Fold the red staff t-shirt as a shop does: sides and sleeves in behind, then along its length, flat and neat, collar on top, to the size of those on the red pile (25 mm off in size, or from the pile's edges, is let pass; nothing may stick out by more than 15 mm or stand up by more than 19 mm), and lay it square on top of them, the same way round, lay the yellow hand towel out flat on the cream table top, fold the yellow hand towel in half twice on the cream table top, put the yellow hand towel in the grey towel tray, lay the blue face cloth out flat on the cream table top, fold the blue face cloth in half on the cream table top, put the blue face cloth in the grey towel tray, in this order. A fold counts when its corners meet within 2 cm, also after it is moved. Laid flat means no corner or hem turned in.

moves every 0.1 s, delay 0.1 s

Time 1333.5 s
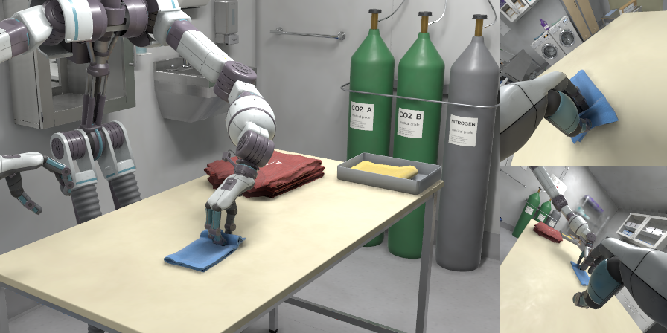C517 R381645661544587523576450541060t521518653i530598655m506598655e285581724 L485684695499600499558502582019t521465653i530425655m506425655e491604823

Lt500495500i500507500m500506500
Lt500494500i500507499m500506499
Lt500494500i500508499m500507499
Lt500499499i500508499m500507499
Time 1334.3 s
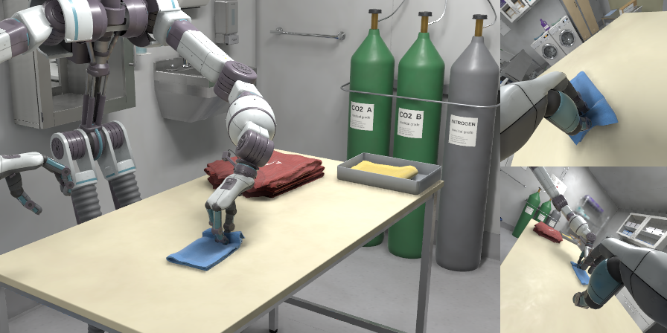C517 R381645661544587523576450541060t521518653i530598655m506598655e285581724 L485684695499600499558502581007t521463654i530437655m505434655e491604823

Li499510495m501506497
hold
Lt502477493
Li500511495m500506497
hold
Lm500506498
hold
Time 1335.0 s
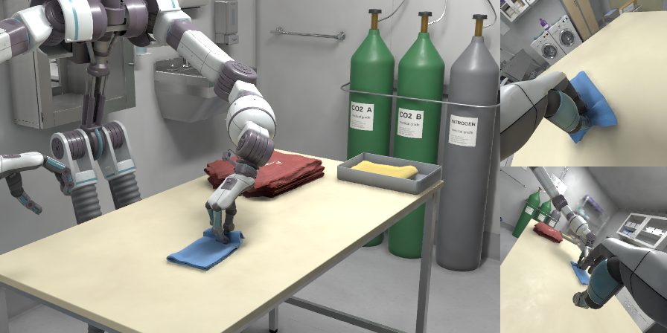C517 R381645661544587523576450541060t521518653i530598655m506598655e285581724 L486684696499600499558501582004t521461654i530438655m506435654e491604823

hold
hold
Lt502476493
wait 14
L500502500
L501499500499501501500
L501496500
L501492500498500501500m501506497
L500488500497500502500
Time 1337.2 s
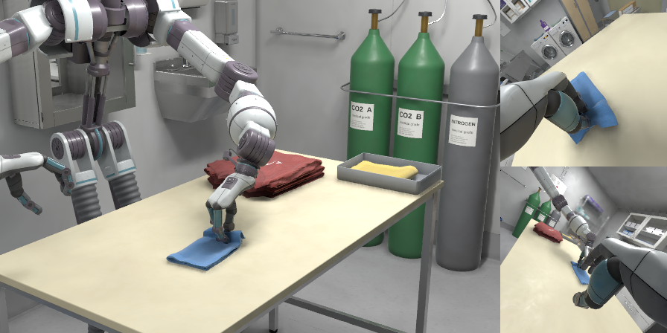C517 R381645661544587523576450541060t521518653i530598655m506598655e285581724 L486683696498600498559502581004t522461654i530438655m506435655e491604824

L500487501496500503500
L499485500496500503500
L500483500496500503500
L499481499496500503500
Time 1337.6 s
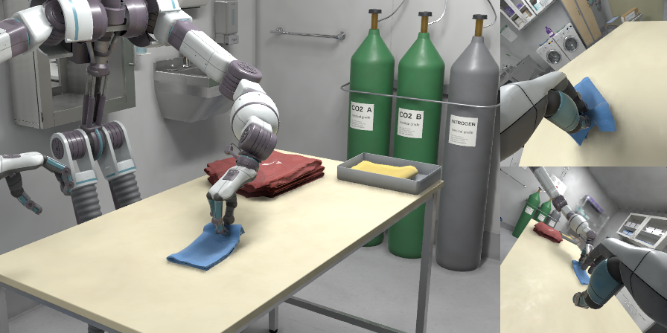C517 R381645661544587523576450541060t521518653i530598655m506598655e285581724 L486677696496600493558508581004t522461654i530438655m506435655e495604827

L499481499497500503500
L500482499497500503500e508496506
L499483499496500503500e507497506
L500490500e504500504
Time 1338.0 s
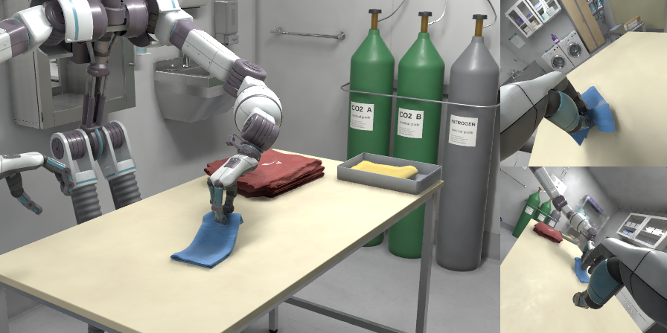C517 R381645661544587523576450541060t521518653i530598655m506598655e285581724 L485669695492599488558515580004t521461654i530438655m506435655e499603830

Le501501501
L500502500500500501500
hold
hold
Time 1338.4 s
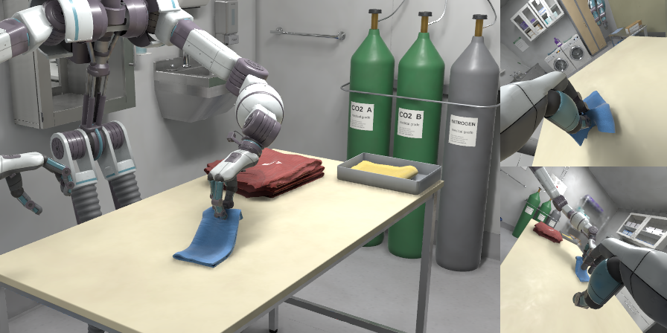C517 R381645661544587523576450541060t521518653i530598655m506598655e285581724 L485666695490598486557517580004t521461654i530438655m506435655e500603832

hold
hold
L500497501
L500492501499500501500
L501486501
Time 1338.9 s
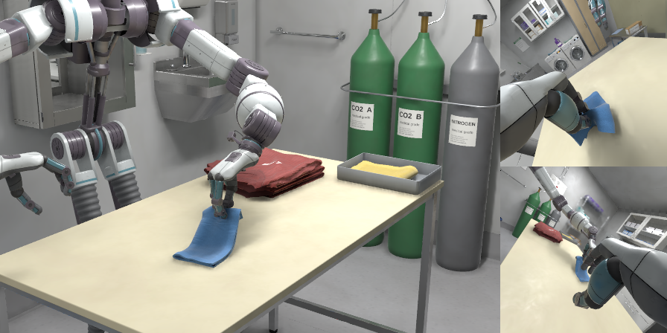C517 R381645661544587523576450541060t521518653i530598655m506598655e285581724 L485665695489598486557518580004t521461654i530438655m506435655e500603832

L501481501499500501500
L502476501498499501500
L503473502498499502500e512489508
L504472503498499502500
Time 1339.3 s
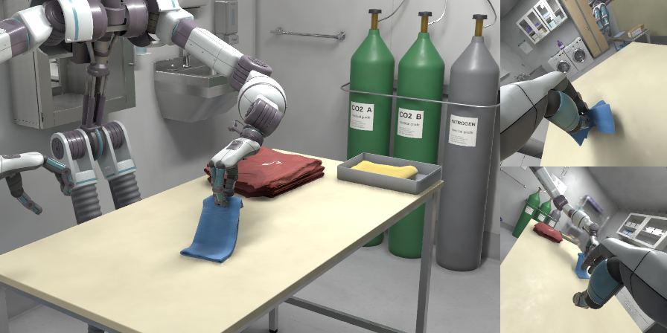C517 R381645661544587523576450541060t521518653i530598655m506598655e285581724 L486656695488598483556520580004t521461654i530438655m506435655e503601834

L503472502498499502500
L503476503498499502500
L504477503498499501500
L506480504499498501500
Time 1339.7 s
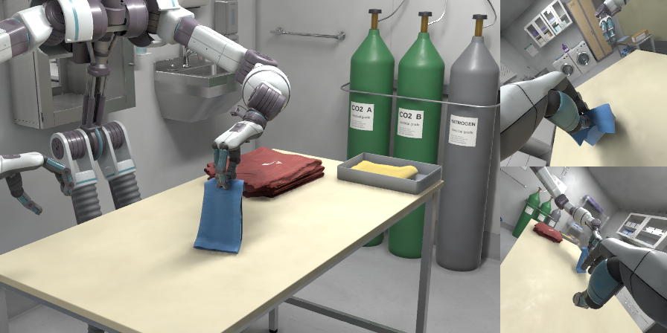C517 R381645661544587523576450541060t521518653i530598655m506598655e285581724 L487645696486597480554524580004t521461654i530438655m506435655e508596837

L508482506499498501500
L511483509498497501500e512492514
L514482511498496501500
L518482514499495501500
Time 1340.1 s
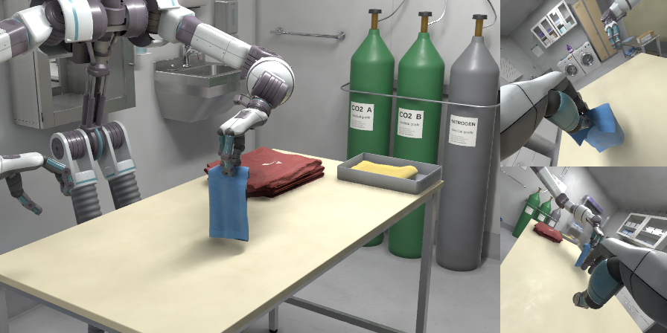C517 R381645661544587523576450541060t521518653i530598655m506598655e285581724 L491636699486596477551526582004t521461654i530438655m506435655e512593842

L519484516499495502500
L522484518499494501500
L524484519499493501500e517491526
L525485520499493501500
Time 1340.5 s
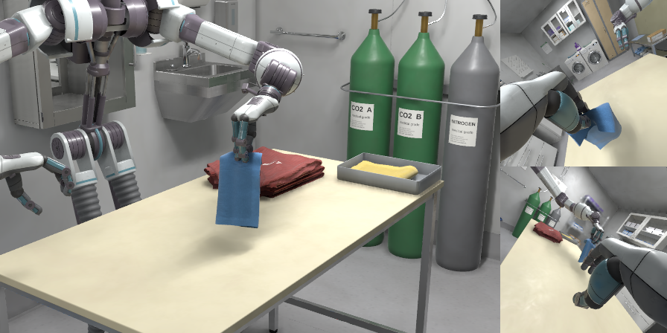C517 R381645661544587523576450541060t521518653i530598655m506598655e285581724 L500629706487596475543528586004t521461654i530438655m506435655e518590852

L526487521499493501500
L526488521499493501500
L526490521499493501500
L526493520499493501500e511494526
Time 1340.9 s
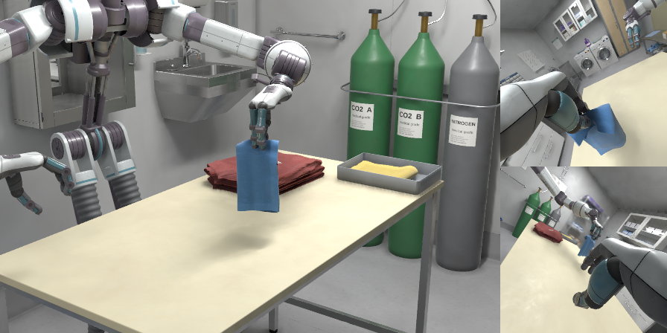C517 R381645661544587523576450541060t521518653i530598655m506598655e285581724 L511623715489595472533530590004t520460654i530438655m506435655e525587863

L526495520499493500500e510493526
L525496520499493500500e508495525
L525498520499493500500
L525500521499493500500
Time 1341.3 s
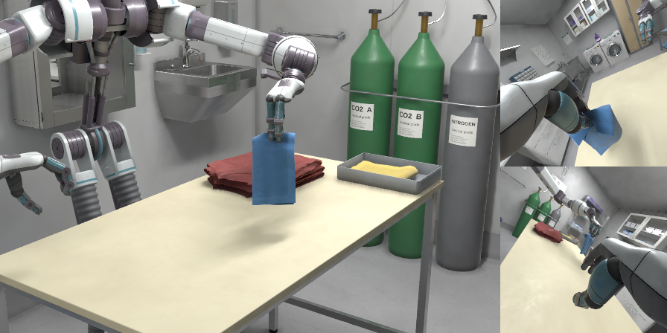C517 R381645661544587523576450541060t521518653i530598655m506598655e285581724 L524621725492595469522532592003t520460654i530438654m506434655e530585878

L527499521499492501500
L528498522499492500500
L529498523499492500500e505495526
L529499523499492500500e505494526
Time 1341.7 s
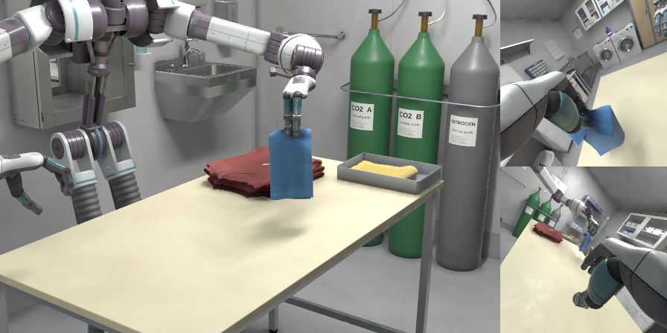C517 R381645661544587523576450541060t521518653i530598655m506598655e285581724 L534621733496594467512533594003t519460654i530438654m506434655e531585886

L529499523499492500500e504495525
L530500524499492500500
L531498524499492500500
L531500525499491500500
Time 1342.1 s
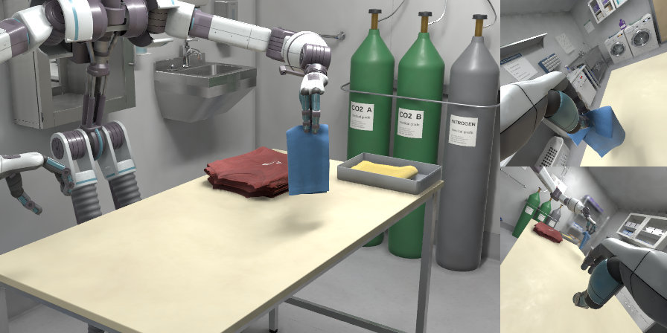C517 R381645661544587523576450541060t521518653i530598655m506598655e285581724 L549620745500594465499535594003t519460654i530439654m506434655e533583900

L530500525499491500500
L530499524499492500500e501495522
L531499524499492500500e501493521
L530500524500491500500
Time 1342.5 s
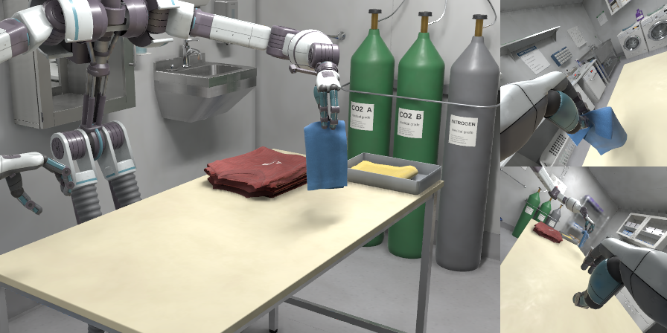C517 R381645661544587523576450541060t521518653i530598655m506598655e285581724 L561619754504593464488536593003t518460654i530439654m506434655e533582908

L529500523500491500500
L529500522499492499500
L529500522499492499500
L528500522500492500500
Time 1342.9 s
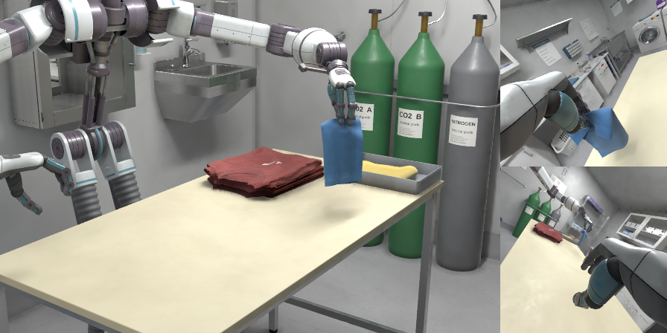C517 R381645661544587523576450541060t521518653i530598655m506598655e285581724 L576620766509593464475537590003t518460654i530439654m506434655e533581918

L526500521500492500500e499495514
L526501521500492499500e499495514
L526500520499492499500e499497513
L527500521499492499500
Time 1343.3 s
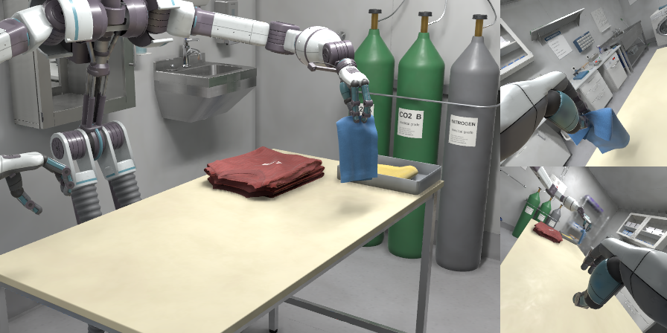C517 R381645661544587523576450541060t521518653i530598655m506598655e285581724 L587620775514593465465538586003t518460654i530439654m506434655e532579923

L528501522500492499500
L529501522500491500500
L530502523500491500500
L529502523499491499500
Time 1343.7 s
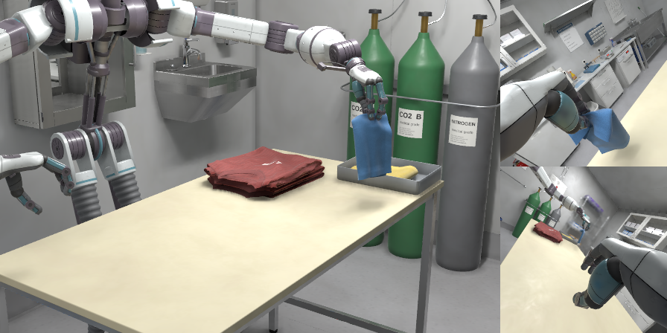C517 R381645661544587523576450541060t521518653i530598655m506598655e285581724 L599620784518592466456538581002t517460654i530439654m506434655e532579927

L530501523499491499500
L530501523500491499500e499497507
L529501523500491499500e499497507
L529502522500491499500e498500506
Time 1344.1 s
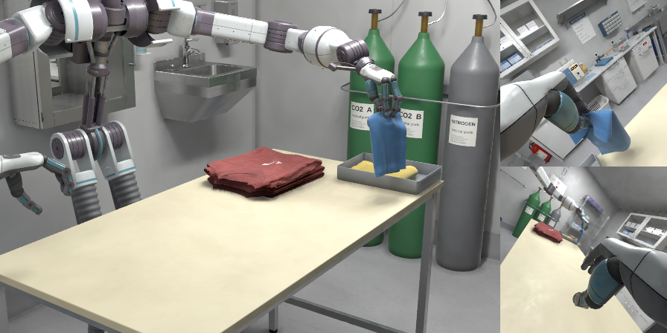C517 R381645661544587523576450541060t521518653i530598655m506598655e285581724 L612620794523592468446539574002t517460654i530440654m506434655e531579931

L528502521499491499500e499501504
L527501521499491499500
L526502521500492499500
L525502519500492499500
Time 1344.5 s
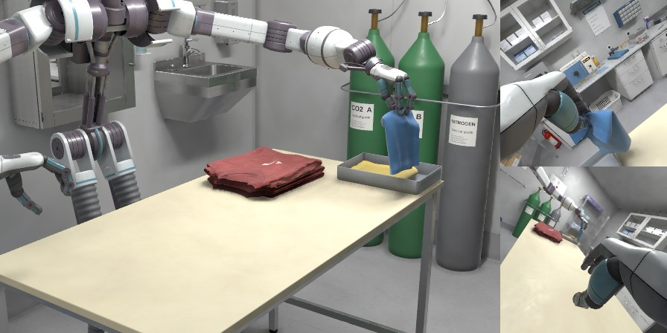C517 R381645661544587523576450541060t521518653i530598655m506598655e285581724 L624621803527591470437540566002t517460654i530440654m506434655e530579933

L524501518500493499500
L522502516500493499500
L520501515499494499500
L517501513499494499500
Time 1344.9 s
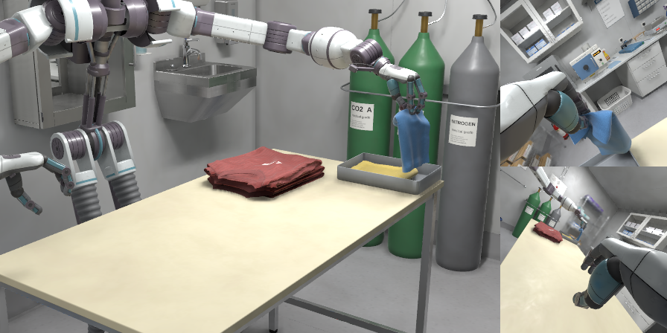C517 R381645661544587523576450541060t521518653i530598655m506598655e285581724 L634622811531591473431541559002t516460654i530440654m506434655e530580933

L515500512500495500500
L512501510500496500500
L510501508500497499500
L507501505500497499500t507478494
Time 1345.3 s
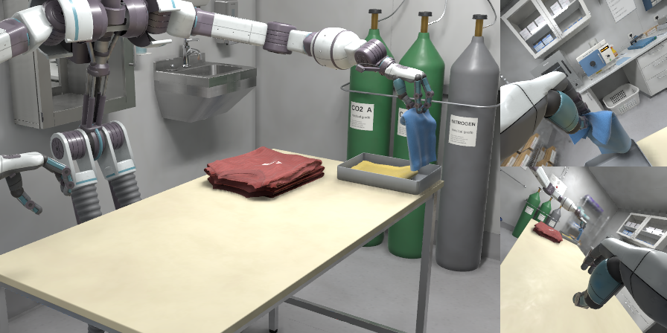C517 R381645661544587523576450541060t521518653i530598655m506598655e285581724 L640622816533591474427542554002t516460654i530440654m506434655e530581933

L504500503
L502500501
hold
hold
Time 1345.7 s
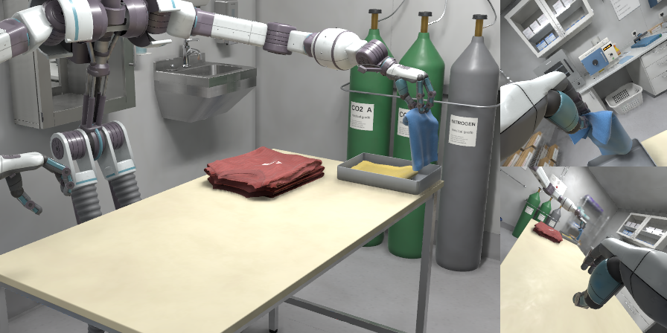C517 R381645661544587523576450541060t521518653i530598655m506598655e285581724 L642623817534591475426542553002t516460654i530440654m506434655e530581932

hold
hold
hold
hold
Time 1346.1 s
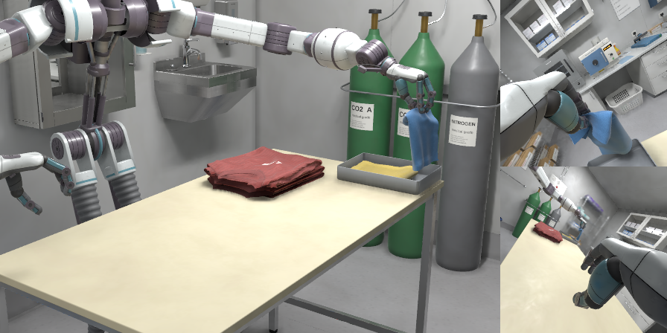C517 R381645661544587523576450541060t521518653i530598655m506598655e285581724 L642622817534591475426542553002t516460654i530440654m506434655e530581932

hold
hold
hold
hold
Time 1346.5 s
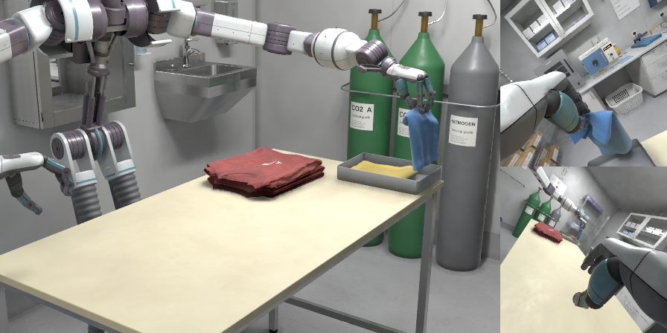C517 R381645661544587523576450541060t521518653i530598655m506598655e285581724 L642622817534591475426542553002t516460654i530440654m506434655e530581932

L500503500e500497500
L500506501
L500511501
L499516502
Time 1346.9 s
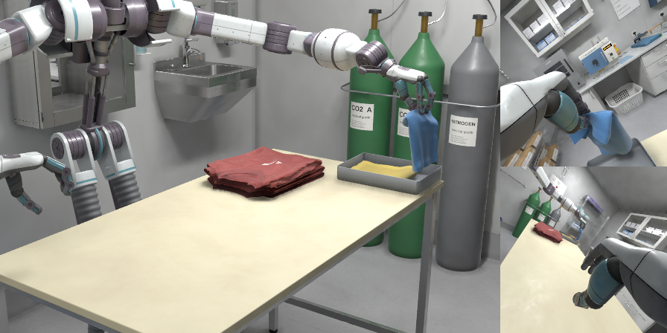C517 R381645661544587523576450541060t521518653i530598655m506598655e285580724 L642624818534591475426542553002t516460654i530440654m506434655e530581932

L499517502
L499517502
L499517502
L498516503
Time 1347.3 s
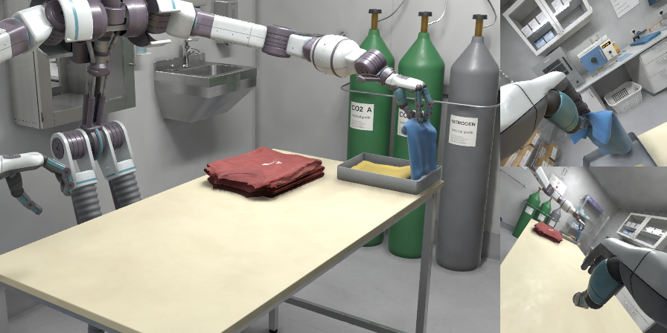C517 R381645661544587523576450541060t521518653i530598655m506598655e285581724 L641633818534591475426542553002t516460654i530440654m506434655e529584932

L498512503
L496511504500500499500
L494510505499500498500
L493509506498500498500
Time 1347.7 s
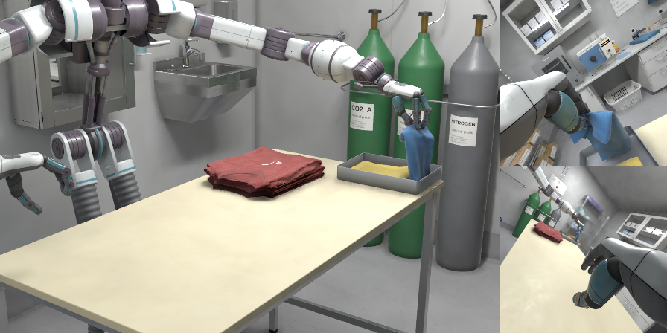C517 R381645661544587523576450541060t521518653i530598655m506598655e285581724 L640637820535590475427543553002t516460654i530440654m506434655e528586933

L492508506498500498500
L491508507498500497500
L489507508498500497500
L488508509498500497500
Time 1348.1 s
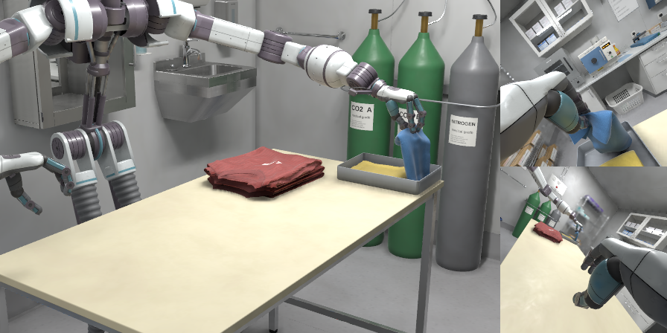C517 R381645661544587523576450541060t521518653i530598655m506598655e285581724 L637641823538588472429547552002t516460654i530440654m506434655e526590939

L487507509498500497500e492507517
L487508510498500497500
L489505509498500498500
L492504505498500499500
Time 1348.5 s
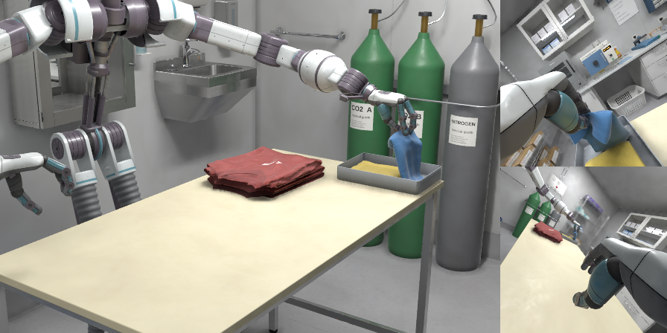C517 R381645661544587523576450541060t521518653i530598655m506598655e285581724 L631644827542586470431552550002t516460654i530440654m506434655e522594946

L496502502
hold
hold
hold
hold
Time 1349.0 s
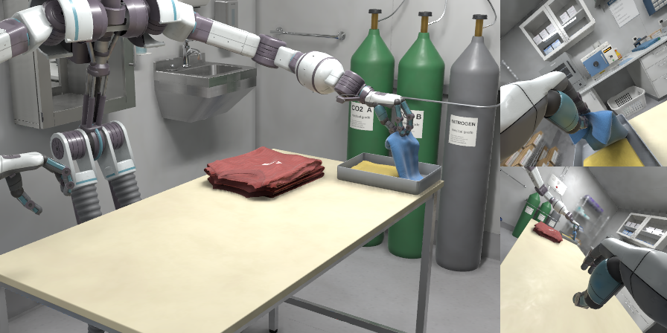C517 R381645661544587523576450541060t521518653i530598655m506598655e285581724 L630644827543585469431553549002t516460654i530440654m506434655e521595948

hold
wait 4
L499501502
L496502503501500500500
L493504505
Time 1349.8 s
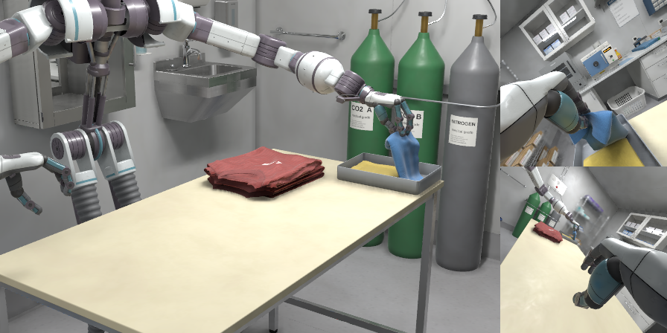C517 R381645661544587523576450541060t521518653i530598655m506598655e285581724 L630645828542585469431553550002t516460654i530440654m506434655e520595948

L492506507501499501500
L490508509502499502500
L488509508502500503500
L489509508502500503500
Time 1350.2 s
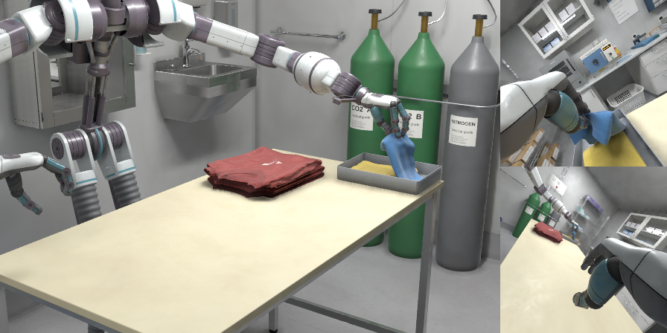C517 R381645661544587523576450541060t521518653i530598655m506598655e285581724 L626647831542586471430551550002t516460654i530440654m506434655e519595952

L490509508502500502500
L491508507502500503500
L492509506502500503500
L492508506502500503500
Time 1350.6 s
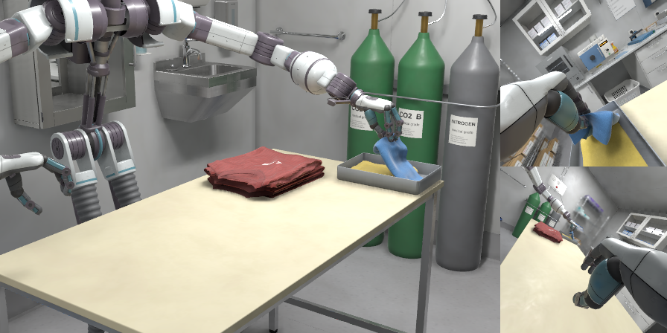C517 R381645661544587523576450541060t521518653i530598655m506598655e285581724 L621651834538589474428546552002t516460654i530440654m506434655e518594955

L491510506503500504500
L492509506503500505500
L493509505503500505500
L493509505503500504500
